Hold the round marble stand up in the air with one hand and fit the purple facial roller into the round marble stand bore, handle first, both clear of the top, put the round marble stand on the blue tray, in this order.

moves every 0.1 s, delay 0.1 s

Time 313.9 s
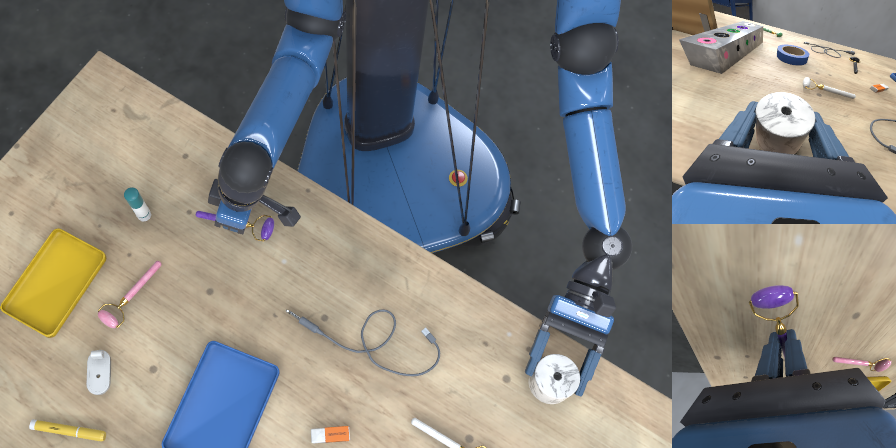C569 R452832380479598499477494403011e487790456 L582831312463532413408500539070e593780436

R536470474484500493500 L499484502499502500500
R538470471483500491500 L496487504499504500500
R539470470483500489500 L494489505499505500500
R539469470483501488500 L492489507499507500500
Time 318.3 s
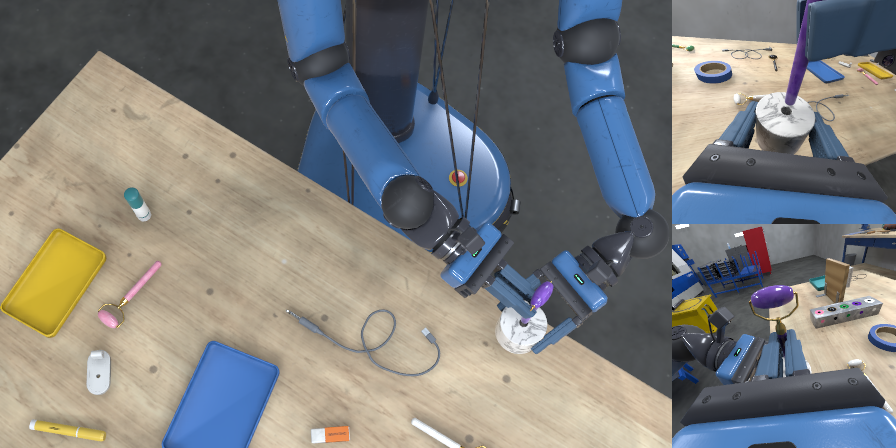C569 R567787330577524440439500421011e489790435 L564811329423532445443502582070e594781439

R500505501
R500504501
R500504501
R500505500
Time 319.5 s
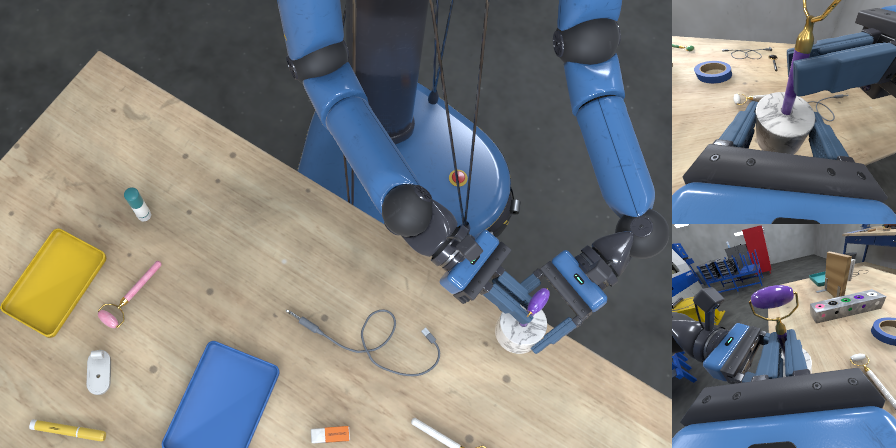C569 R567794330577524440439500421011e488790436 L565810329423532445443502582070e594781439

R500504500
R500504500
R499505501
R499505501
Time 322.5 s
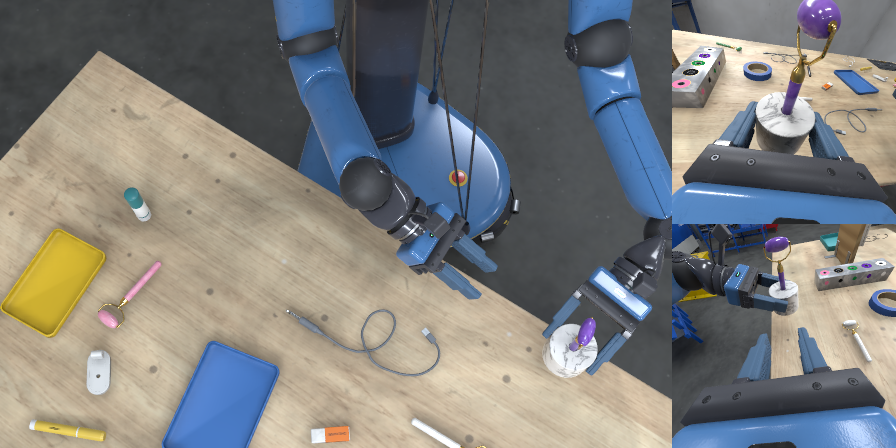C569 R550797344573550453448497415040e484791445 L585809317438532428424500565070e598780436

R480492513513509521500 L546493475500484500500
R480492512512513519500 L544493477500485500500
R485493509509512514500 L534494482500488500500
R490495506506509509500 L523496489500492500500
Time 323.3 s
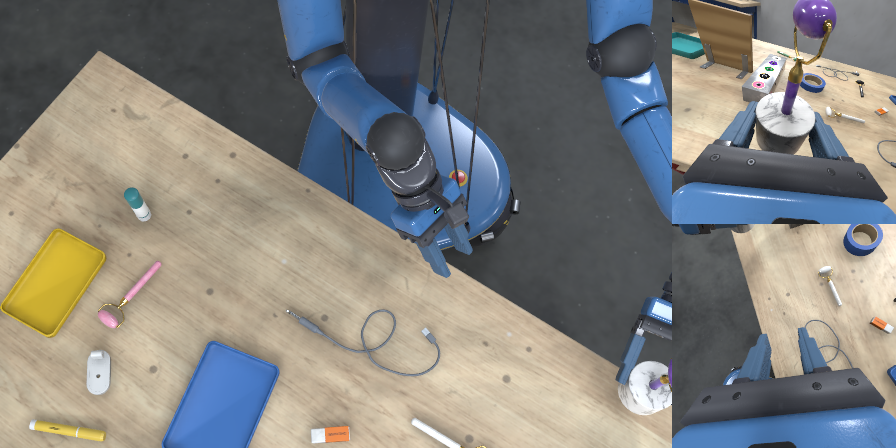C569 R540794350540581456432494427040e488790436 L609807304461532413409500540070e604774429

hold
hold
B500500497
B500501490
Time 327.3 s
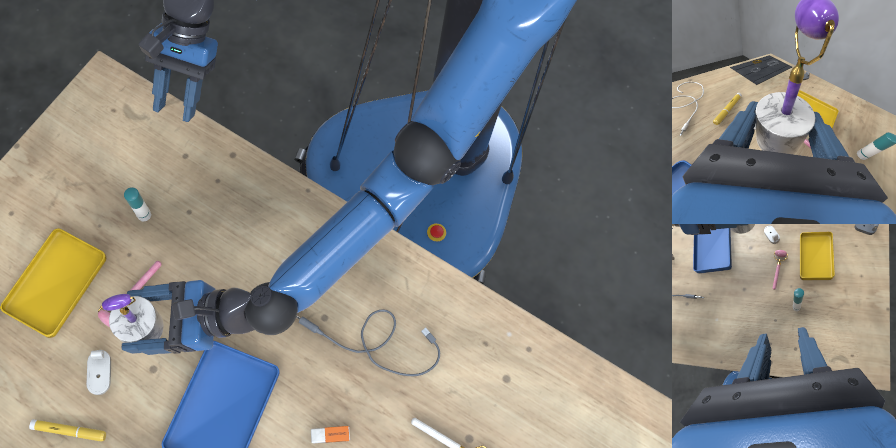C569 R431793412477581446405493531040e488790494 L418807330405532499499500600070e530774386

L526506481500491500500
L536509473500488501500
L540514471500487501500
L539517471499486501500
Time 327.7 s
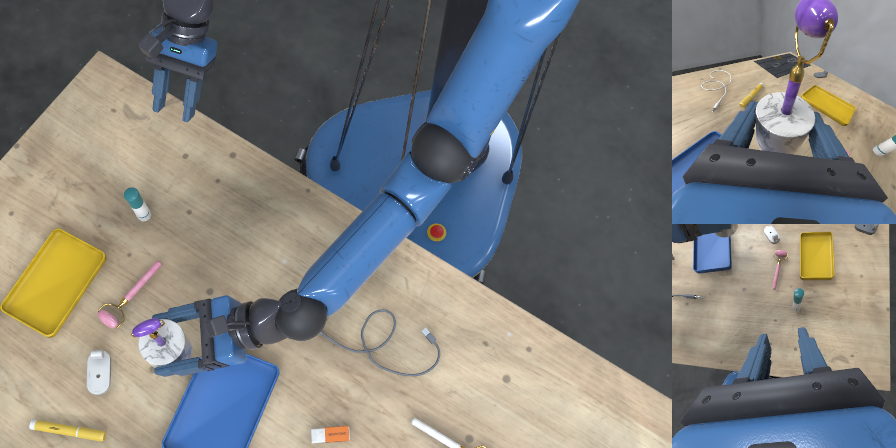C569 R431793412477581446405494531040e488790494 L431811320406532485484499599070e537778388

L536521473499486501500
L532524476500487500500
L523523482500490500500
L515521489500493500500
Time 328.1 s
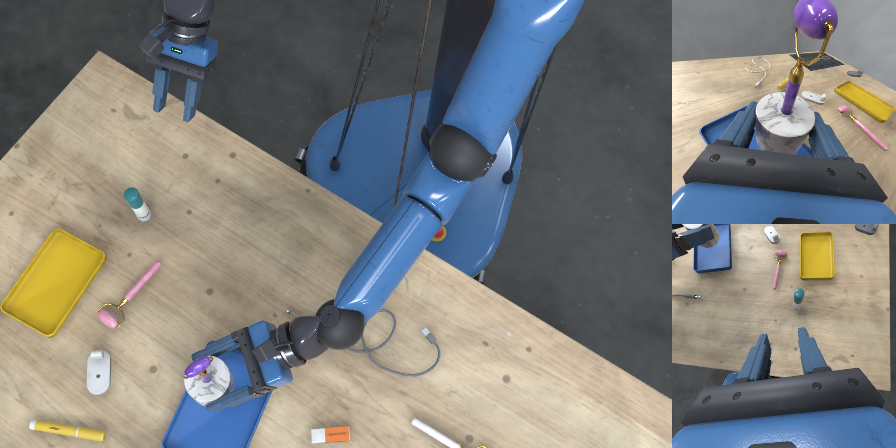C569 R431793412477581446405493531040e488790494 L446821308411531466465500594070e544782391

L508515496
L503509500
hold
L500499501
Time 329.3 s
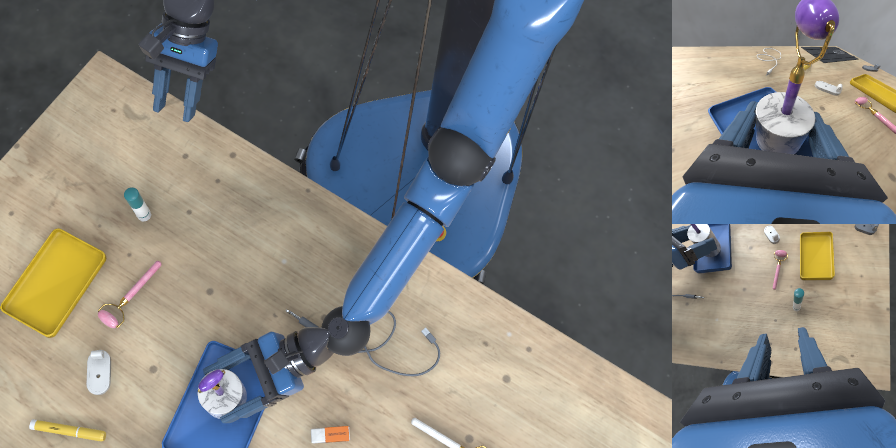C569 R431793412477581446405493531040e488790494 L449830306413531463461500592070e543781389

L500504501
L500503501
L501503501
L501503500
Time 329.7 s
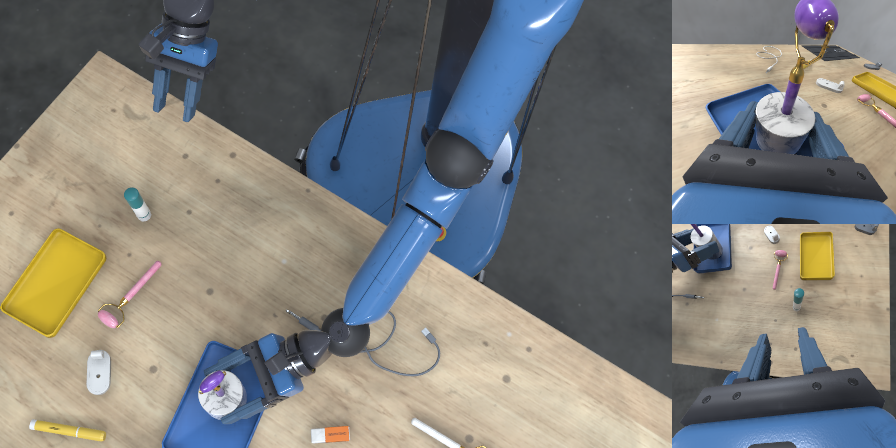C569 R431793412477581446405493531040e488790494 L449832306413531463461500592070e542780387

L501504500
L501498501
hold
hold
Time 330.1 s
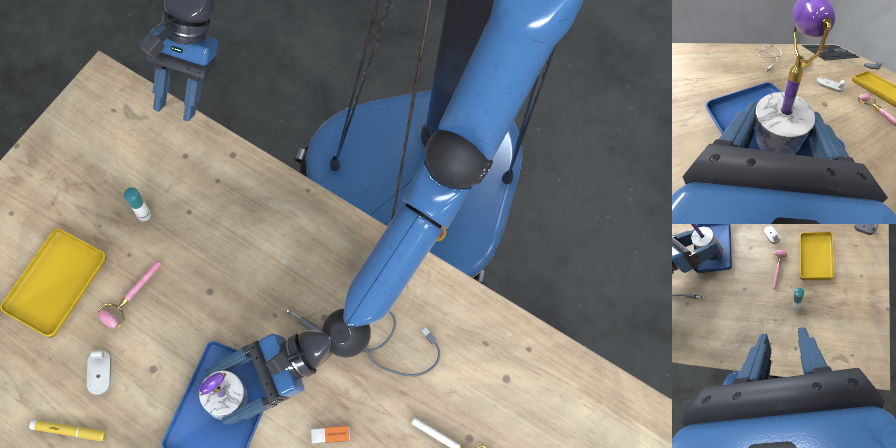C569 R431793412476581446405493531040e488790495 L449833306413531463461500592070e542779386

hold
hold
hold
L499499500500500500524
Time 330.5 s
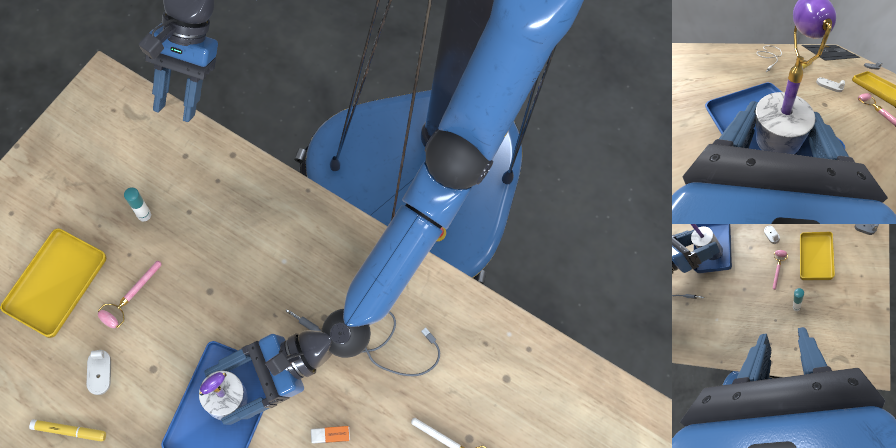C569 R431793412477581446405493531040e488790494 L449833306413531463461500592070e542780387

hold
hold
L501499501
hold
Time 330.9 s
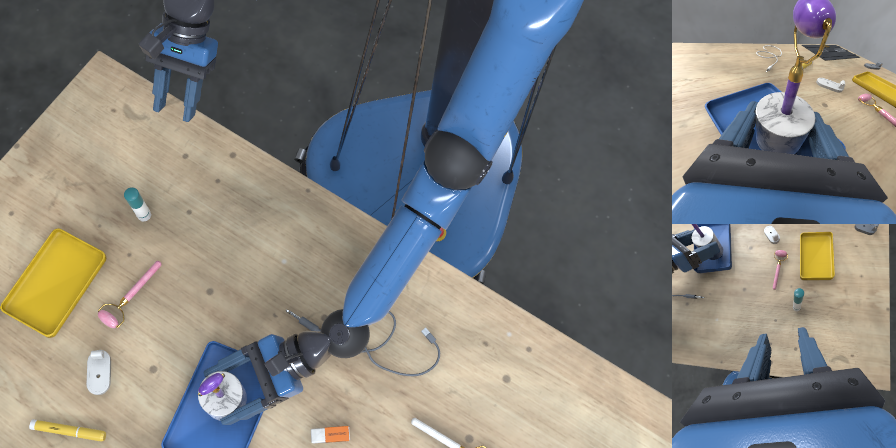C569 R431793412477581446405493531040e488790494 L448833306412531463461500592075e542779386

hold
hold
hold
L501500501
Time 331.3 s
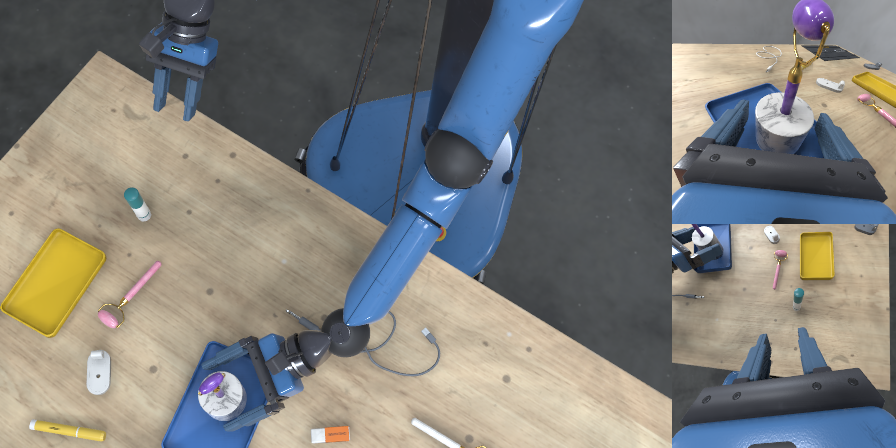C569 R431793412476581446405493531040e488790494 L449833306412531463461500592094e542779387

L506498503
L513495505
L522491509
L528488512
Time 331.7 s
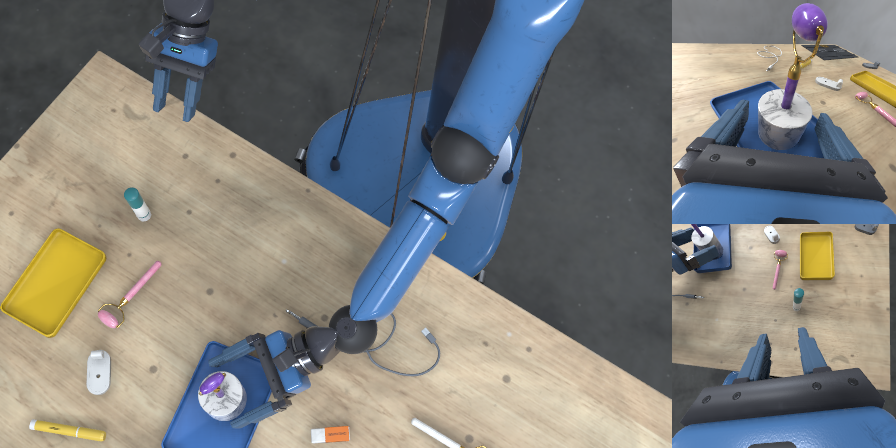C569 R431793412477581446405494531040e488790494 L453831308413531463461500592094e545782390

L529488512501499498500
L527488511502499495500
L525489510503499491500
L525489510504498488500
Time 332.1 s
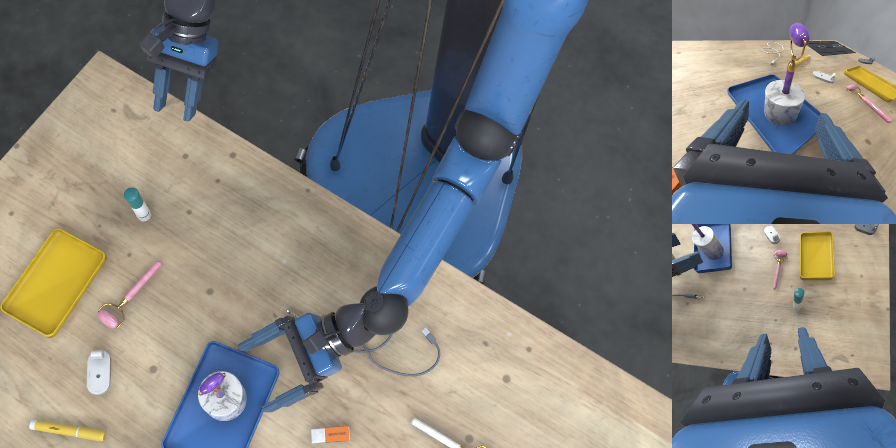C569 R431793412477581446405493531040e488790494 L465826313415537462460500592094e554787401

L527488510505496485500
L528488510505496484500
L523490508504497487500
L515494505503498491500
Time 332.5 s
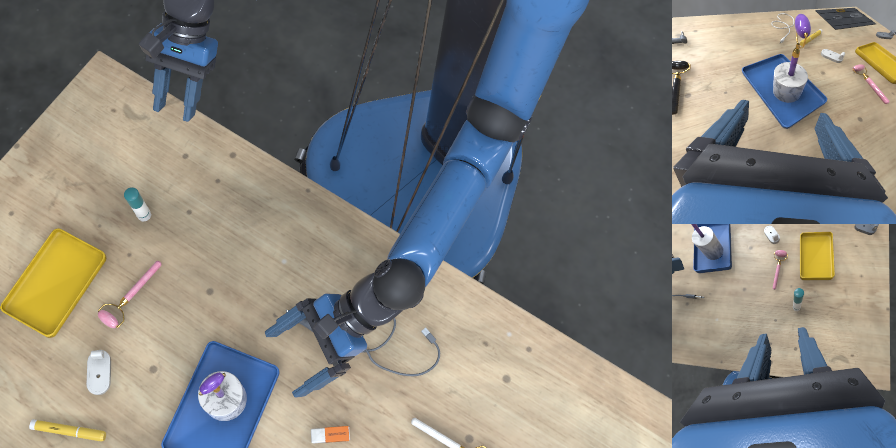C569 R431793412477581446405493531040e488790494 L477821318427557462455503589094e560790409

L507498502502499495500
hold
hold
hold
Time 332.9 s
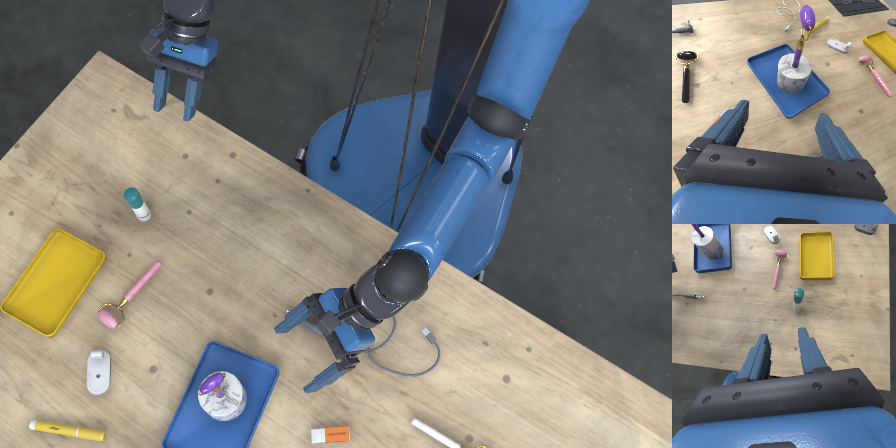C569 R431793412477581446405493531040e488790494 L480820319432563462454504589094e560790410

hold
hold
L499500500
hold
hold
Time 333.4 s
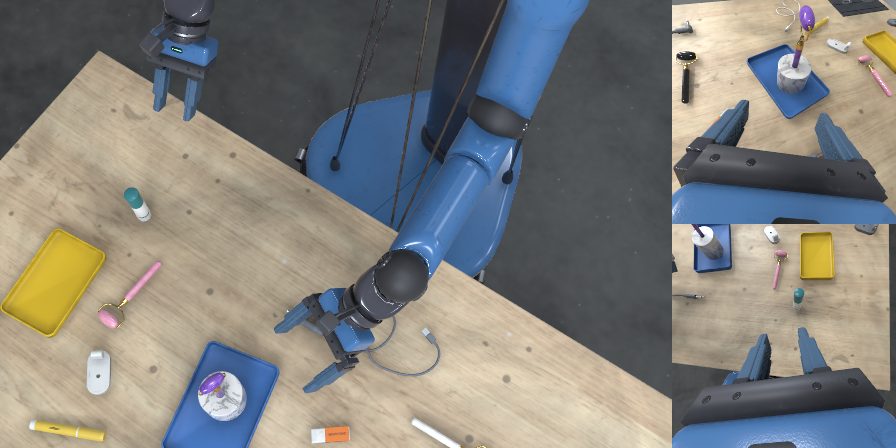C569 R431793412476581446405493531040e488790494 L480820319432562462454504589094e560790410

hold
hold
hold
hold
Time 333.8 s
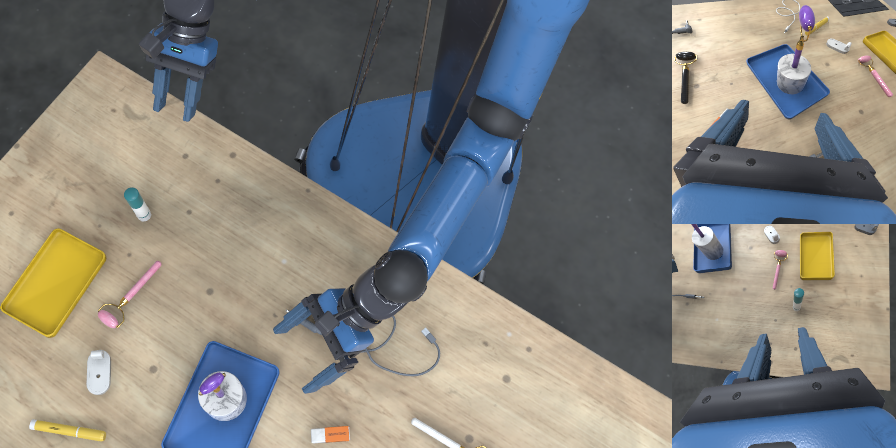C569 R431793412476581446405493531040e488790494 L480820319432562462454504589094e560790410

hold
hold
hold
hold
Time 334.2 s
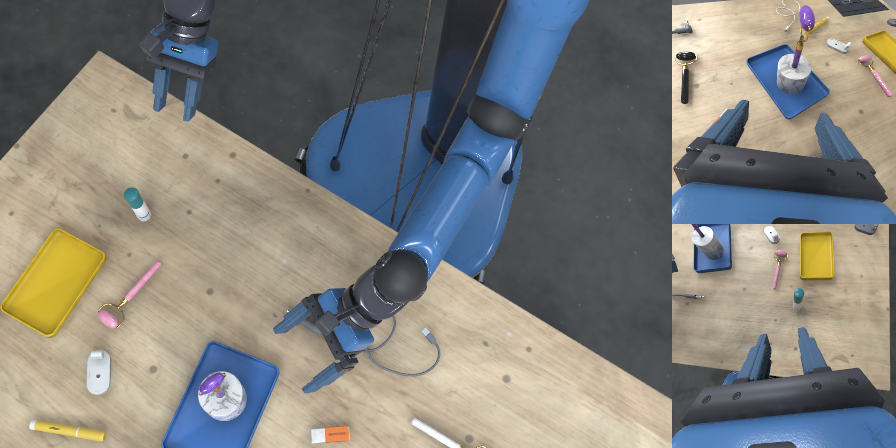C569 R431793412476581446405493531040e488790494 L480820319432562462454504589094e560790410

done
